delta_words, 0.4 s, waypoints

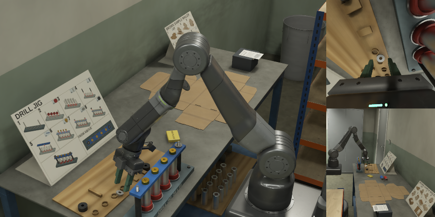R -148 1097 1257, -26 95 -17, 65 4 -76, 42. Base. Camera 1147, 0 53 85, 100 0 0

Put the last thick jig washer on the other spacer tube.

R left 7 down 25 near 5 tipnear 1 B500500500
